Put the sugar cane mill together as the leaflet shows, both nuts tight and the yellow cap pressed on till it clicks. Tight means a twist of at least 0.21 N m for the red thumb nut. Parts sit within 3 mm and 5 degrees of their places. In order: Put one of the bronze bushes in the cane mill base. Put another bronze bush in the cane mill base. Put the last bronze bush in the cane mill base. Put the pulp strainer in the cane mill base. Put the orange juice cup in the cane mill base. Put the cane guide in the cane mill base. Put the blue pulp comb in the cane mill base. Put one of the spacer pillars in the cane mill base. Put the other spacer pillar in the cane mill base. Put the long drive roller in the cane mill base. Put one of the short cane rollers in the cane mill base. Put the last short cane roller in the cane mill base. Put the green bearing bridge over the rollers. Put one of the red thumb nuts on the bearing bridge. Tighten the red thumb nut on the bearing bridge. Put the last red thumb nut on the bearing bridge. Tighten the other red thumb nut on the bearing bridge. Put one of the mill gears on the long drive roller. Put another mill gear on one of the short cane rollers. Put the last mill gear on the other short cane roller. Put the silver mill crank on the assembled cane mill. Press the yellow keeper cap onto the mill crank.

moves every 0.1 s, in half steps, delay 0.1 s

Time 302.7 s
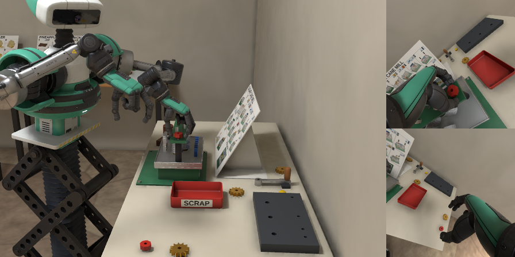C519 R456589532500600500599500485067t515506624i524588625m506587625r490540566l478539559e362572497 L487627606500600499400500509039t515481624i523426625m507427625r490460566l479461559e476590693

L500500503502500501500
L500500500
Lt500499500i500501500m500501500
Lt500495500i500505500m500505500
hold
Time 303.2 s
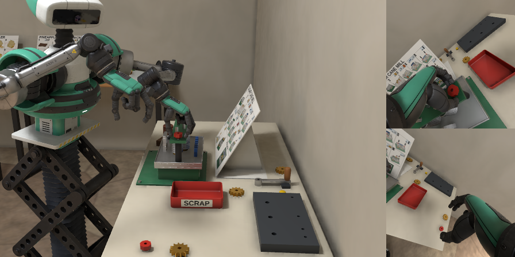C519 R456589532500600500599500485067t515506624i524588625m506587625r490540566l478539559e362572497 L487627606500600499400500509038t515480624i523427625m507427625r490460566l479461559e476590692

Lt500495500i500505500m500505500
Lt500496500i500505500m500505500
Lt500496500i500505500m500505500
Lt500501500i500505500m500505500
Lt500499500i500501500m499500500
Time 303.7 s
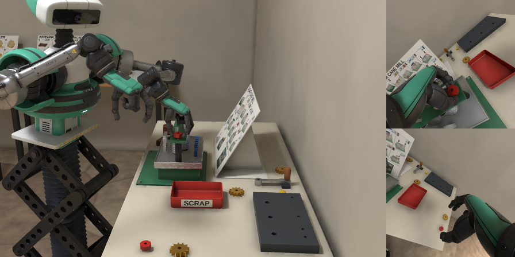C519 R456589532500600500599500485067t515506624i524588625m506587625r490540566l478539559e362572497 L487627606500600499400500509026t515476625i524434626m507435626r490460566l479461559e476590692

Lt501492498i500503499m500502499r500499499l500500499
Lt502484496i499506498m500505498r500500497l501500497
Lt502481495i499508497m500508497
Li499509497r500500497l501499497
Lr500500497l501499497
Li499509498r500500497
Lr500500497l500500498
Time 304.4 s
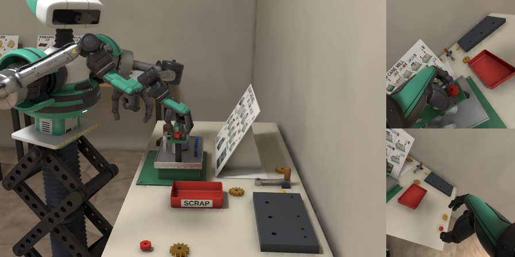C519 R456589532500600500599500485067t515506624i524588625m506587625r490540566l478539559e362572497 L487627606500600499400500509023t515473624i524434625m506436625r490460562l479460556e476590692

L500498500500532500500r500500497l500500498
L501500498500574500500e480480572
L500500500499604502500
L498500499499612502500r500499498l500499499
L498500499499614502500
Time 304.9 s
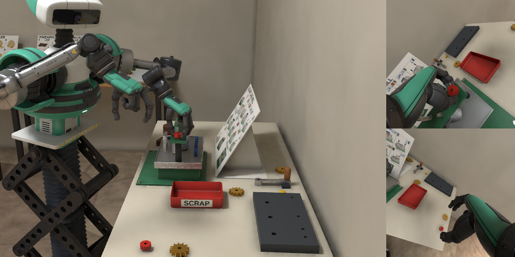C519 R456589532500600500599500485067t515506624i524588625m506587625r490540566l478539559e362572497 L487627606499600500412499548023t515473624i524434625m506436625r491460559l479460553e473587702

L497500497497612500500
L496500499497610500500r499499499l500499499
L496500499499610502500
L497500500499610502500e517502470
L497500500499612502500i498510497r500498499
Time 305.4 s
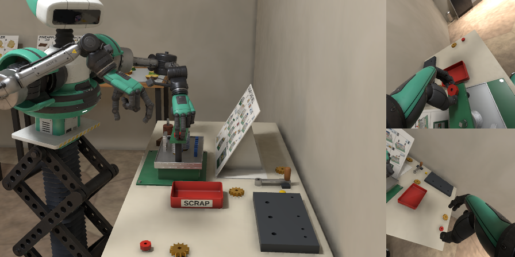C519 R456589532500600500599500485067t515506624i524588625m506587625r490540566l478539559e362572497 L487627605500600501488499599023t514473624i524434626m506436625r490459557l478459551e469585711

L497500500499614502500
L496498502499616502500
L496498502500616500500e534504409
L496498502500616500500
L497498503500614500500
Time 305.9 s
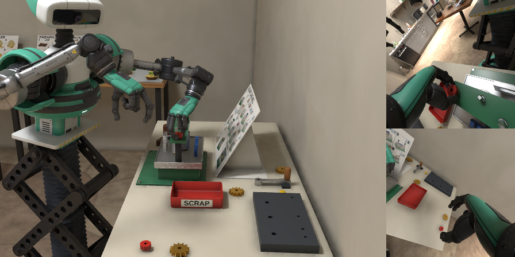C519 R456589532500600500599500485067t515506624i524588625m506587625r490540566l478539559e362572497 L487627605500600500575500566023t514473624i523434625m506436625r490457556l478458551e476588694

L497498503500614500500e519478402
L497498503501590498500e514464426
L497498503501550498500t504483495
L499498504
hold
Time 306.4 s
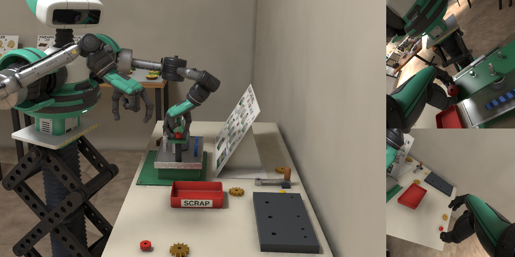C519 R456589532500600500599500485067t515506624i524588625m506587625r490540566l478539559e362572497 L486627605500600500600500491023t514473624i523435625m506436625r490457556l478458551e480583675

hold
Lt503487497i500507498m500505498
Lt501496499i500502499m500502499
Lt500501500i500499500m500499500
L500498503501498498500t500501500i499499500
L500498503t500501500i500498500m500498500
Lt500502500i500497500m500497500
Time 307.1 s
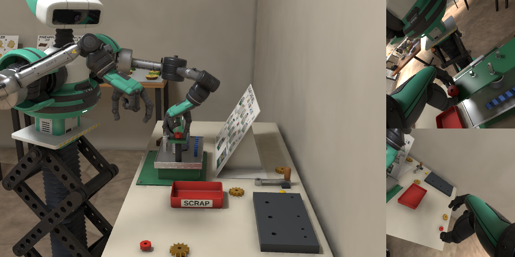C519 R456589532500600500599500485067t515506624i524588625m506587625r490540566l478539559e362572497 L486627605500600500600500491027t514476624i523433625m506435625r490457556l478458551e480583675

Lt501505500i500494500m500492500r500501501l500501501
Lt501505500m500491500r500501502l500501504
Lt501503500i500496500m500494500r500502506l500501503
Lm500498500r500501504l501501506
Lr500503504
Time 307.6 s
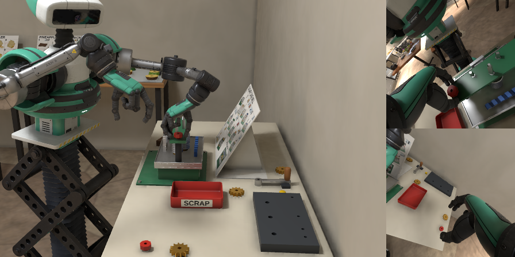C519 R456589532500600500599500485067t515506624i524588625m506587625r490540566l478539559e362572497 L486627605500600500600500491039t515481624i523427625m506426625r490459560l478460554e480583675

Lt500499500r500502503
L500500500500492500500r500501503l500500502
L500500500500456500500r500500502
L500500500500416500500e493506569
L500500503500392500500r500499502l500501501
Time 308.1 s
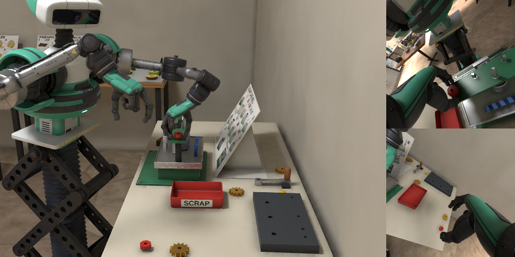C519 R456589532500600500599500485067t515506624i524588625m506587625r490540566l478539559e362572497 L486627605500600501600499509039t515480624i523427625m506426625r490461564l478460559e480584677

L500498503500386500500
L500500500500384500500e472500601
L501498498497384500500
L500498500498384499500
L500498500498386499500e466478576
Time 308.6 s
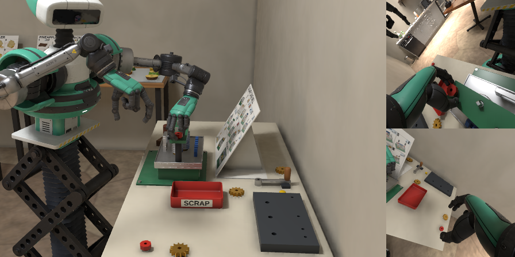C519 R456589532500600500599500485067t515506624i524588625m506587625r490540566l478539559e362572497 L487627605500600502548499588039t515480624i523426625m506426625r490460566l478461560e475584700

L500500500498390499500
L500498500498392499500
L500498500498394499500e489508517
L500498500498392499500
L500498500498390499500
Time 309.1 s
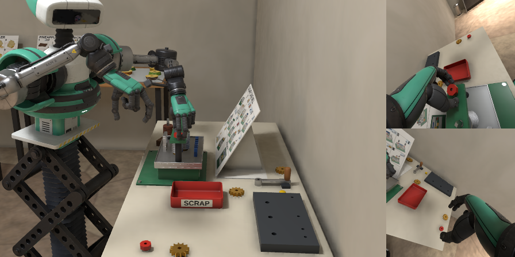C519 R456589532500600500599500485067t515506624i524588625m506587625r490540566l478539559e362572497 L487627606499600501459499591039t515480624i523426625m506426625r490460566l478461560e469581712

L500498500500386497500
L500498500500386497500e537514417
L500498500503386497500e541506402
L503496500503416497500
L500496500503458497500
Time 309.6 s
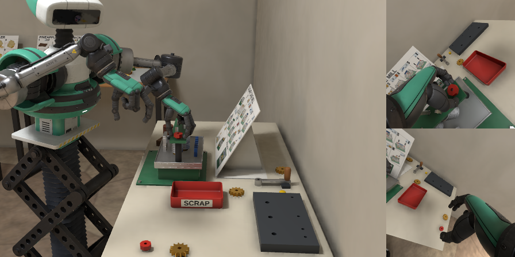C519 R456589532500600500599500485067t515506624i524588625m506587625r490540566l478539559e362572497 L487627606499600499402499519039t515480624i523426625m506426625r490460566l478461560e476585698

hold
hold
hold
Lt500496500i500504500m500504500
Lt500495500m500505500
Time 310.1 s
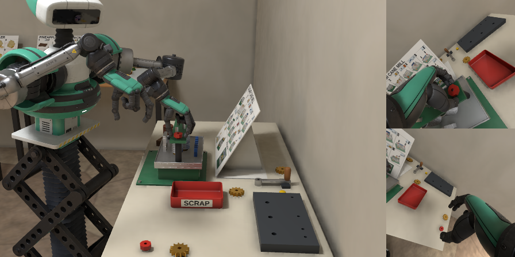C519 R456589532500600500599500485067t515506624i524588625m506587625r490540566l478539559e362572497 L487627606500600499400500509039t515480624i523427625m506426625r490460566l478461560e477585692

Li500505500
L500500500t500496500i500505500m500505500
Lt500496500i501505500m500505500
Lt500501500i501505500m500505500
Li501500500m500505500
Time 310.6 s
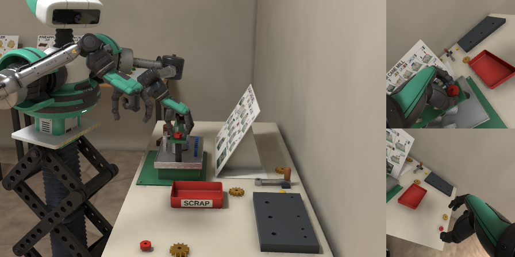C519 R456589532500600500599500485067t515506624i524588625m506587625r490540566l478539559e362572497 L487627606500600500400500509026t515475625i524433626m506434625r490460566l478461560e477585692

Li500499500m500505500
Lt500498500i499502500m500501500
Lt500492499i499505499m500502499r500500499l501500499
Lt501489498i499506499m500503498r500500497l501500497
Lm500504498
Lt501490497i499507498m500505497r500500497
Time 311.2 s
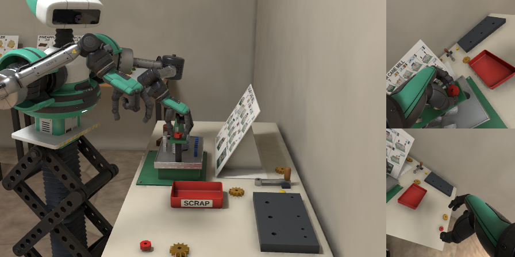C519 R456589532500600500599500485067t515506624i524588625m506587625r490540566l478539559e362572497 L487627606500600500400500509024t515475625i524434626m506437625r490460565l479461559e477585692

Lt501489497r500500497l501499497
Lm500505498
Lr500500497
L500498500500512500500r500500497l500500498
L500500500499552502500
L498500499499590502500r500499497l500500498
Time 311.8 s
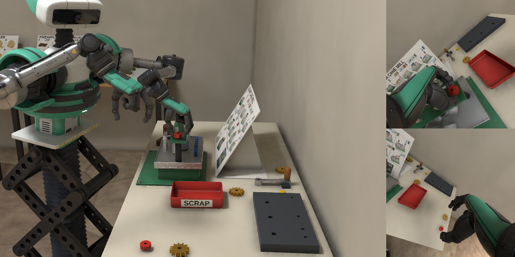C519 R456589532500600500599500485067t515506624i524588625m506587625r490540566l478539559e362572497 L487627606500600500401500512024t515474624i524435625m506437625r491460560l479460554e477585693

L498500499499610502500t501488497l500499498e464480592
L497500497500614500500t501486497i499508498m500506498
L497500497499610502500t501485496i499509497r499499499
L496500499499606502500t501484496i499510497m499507497l500499499
L496500499497604503500r499499499
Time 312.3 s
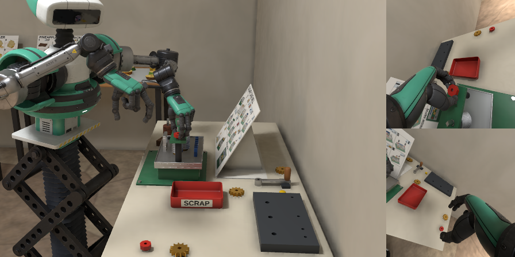C519 R456589532500600500599500485067t515506624i524588625m506587625r490540566l478539559e362572497 L487627605500600501444499583023t515473624i524435625m506437625r490459557l479459552e470581710

L496500499499606502500r500498499
L496500499499608502500t503485496
L497500500499612502500
L497500500499614502500e531512430
L496500502499616502500
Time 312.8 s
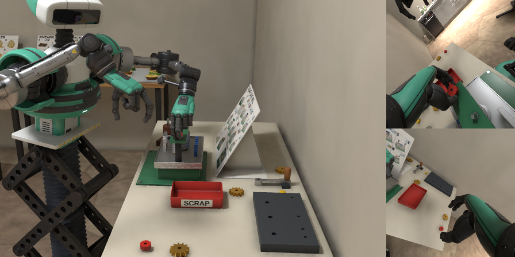C519 R456589532500600500599500485067t515506624i524588625m506587625r490540566l478539559e362572497 L487627605500600501531499595023t514473624i524435625m505437625r490457556l478459551e472583706

L496498502500616500500
L496498502500614500500e529500402
L497498503500614500500
L497498503500612500500
L497498503501580498500t503486497i498509498m501506499
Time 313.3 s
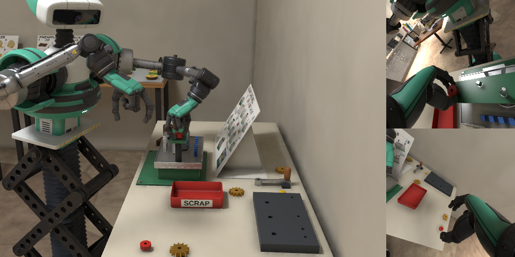C519 R456589532500600500599500485067t515506624i524588625m506587625r490540566l478539559e362572497 L486627605500600500596500526023t514474624i524435625m505437624r490457556l478459551e479584683

L499498504501538498500t503488497i499507498m501504499e504490467
Lt502489497
Lt502486497m500504498
L500498503t503484496i499508498m500506498
Lt502490498i499505499m500503499
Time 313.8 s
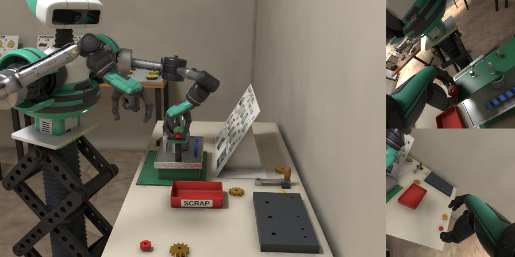C519 R456589532500600500599500485067t515506624i524588625m506587625r490540566l478539559e362572497 L486627605500600500600500490023t514475624i524436625m506437625r490457556l478459551e480583674

Lt501499500i500501500m500501500
Lt500501500i500499500m500499500
Lt500502500i500498500m500498500
Lt500502500i500498500m500498500
Lt500502500i500497500m500497500
Lt501505500i500493500m500491500r500502502l500501501
Lt501504500m500490500r500501504l500501503
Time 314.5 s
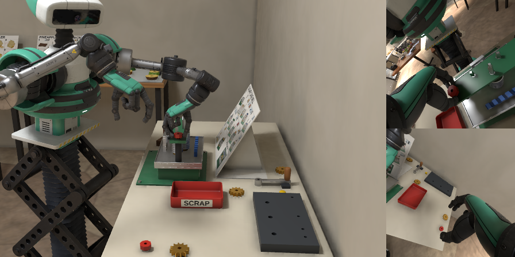C519 R456589532500600500599500485067t515506624i524588625m506587625r490540566l478539559e362572497 L486627605500600500600500491029t514477624i524433626m506434625r490457556l478459551e480583675

Lt501502500m500493500r500502507l501503504
Lm500498500r500501506l501501506
Lt500499500m500501500r500500504l500500504
Lr500500502l500500503
L500500500500484500500r500500502l500500502
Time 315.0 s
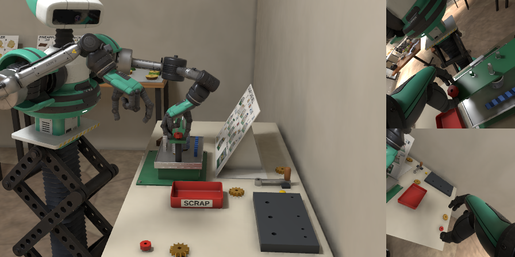C519 R456589532500600500599500485067t515506624i524588625m506587625r490540566l478539559e362572497 L486627605500600500600500491040t515480624i524426626m506426625r490459563l479461557e480583675

L500500500500444500500
L500500500500406500500r500500502l500500502e491508578
L500500503500388500500r500501501
L500500503500384500500
L500500500500384500500e469494604
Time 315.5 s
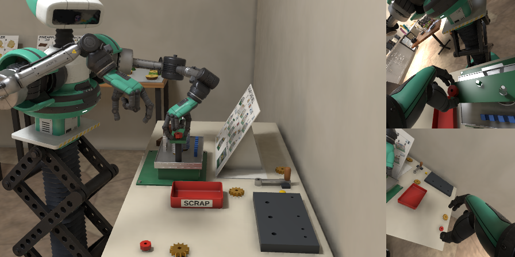C519 R456589532500600500599500485067t515506624i524588625m506587625r490540566l478539559e362572497 L486627605501600501591499542039t515480624i524426626m506426625r490459566l478461560e479584687

L501498498498384499500
L500498500498386499500
L500500500497386500500
L500498500497390500500
L500498500498394499500
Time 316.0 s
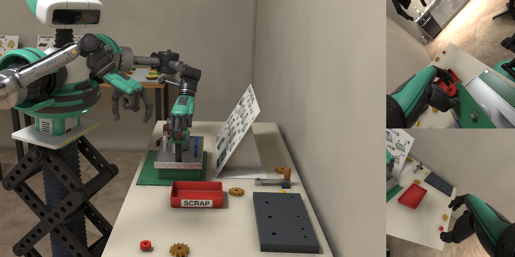C519 R456589532500600500599500485067t515506624i524588625m506587625r490540566l478539559e362572497 L487628605499600502515498599039t515480624i524426626m506427625r490460566l478461560e471582708

L500498500498394499500e494506508
L500498500500392497500
L500498500500388497500
L503496500500386497500
L502498501501384498500e540510414
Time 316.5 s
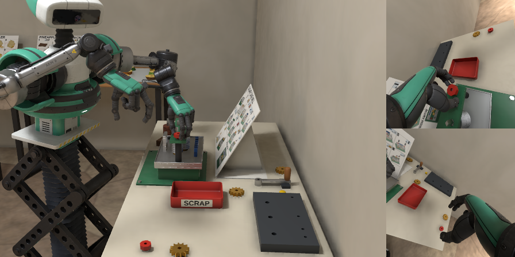C519 R456589532500600500599500485067t515506624i524588625m506587625r490540566l478539559e362572497 L487627606499600500431499572039t515480624i524426626m506427625r490460566l478461560e471583709

L502498501501392498500
L500496500503428497500
hold
hold
hold
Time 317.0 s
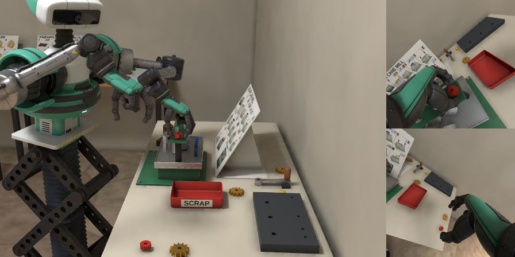C519 R456589532500600500599500485067t515506624i524588625m506587625r490540566l478539559e362572497 L487627605500600499400500509039t515480624i524426626m506427625r490460566l478461560e477586693

hold
Lt500495500i500506500m500505500
hold
L500500500t500495500i500506500m500505500
Lt500496500i500506500m500505500
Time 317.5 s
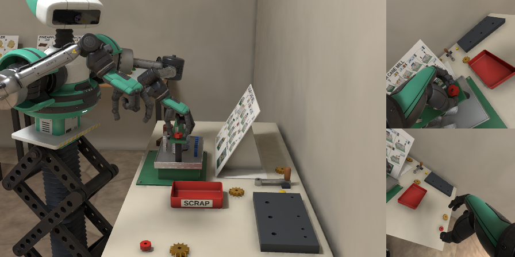C519 R456589532500600500599500485067t515506624i524588625m506587625r490540566l478539559e362572497 L487627606500600500400500509032t515477624i524430626m506430625r490460566l478461560e477585692

Lt500501500i500506500m500505500
Lt500501500i500504500m500505500
Li499501499m500505500
Lm500506500
Lt500495499i499505499m500502499
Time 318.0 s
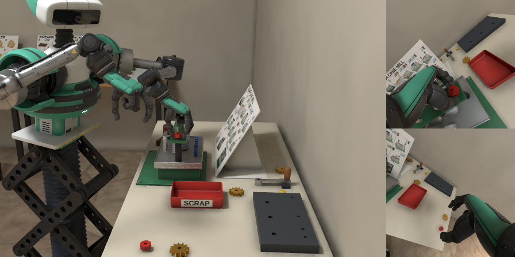C519 R456589532500600500599500485067t515506624i524588625m506587625r490540566l478539559e362572497 L487627606500600500400500509026t515477625i524435626m506436626r490460566l478461560e477585692

Lt501489498i499509499m500504498r500499498l501500498
Lt501483496i499511498m500506496r500500497
Lt501482495i499511496m500508496l501500497
Lt501482495i498512496m499509496r500500497l501500497
Lr500500497
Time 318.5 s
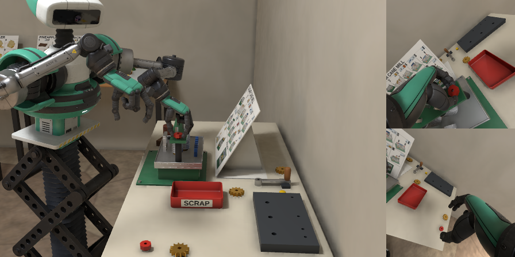C519 R456589532500600500599500485067t515506624i524588625m506587625r490540566l478539559e362572497 L487627606500600500400500509023t515474624i524436626m507438625r490460563l479461558e477585692

Lr500500497l501500498
Lm500508497r500500497l500500498
L500500500500522500500e495488522
L498500499500564500500r500499497l500500498
L498500499499598502500
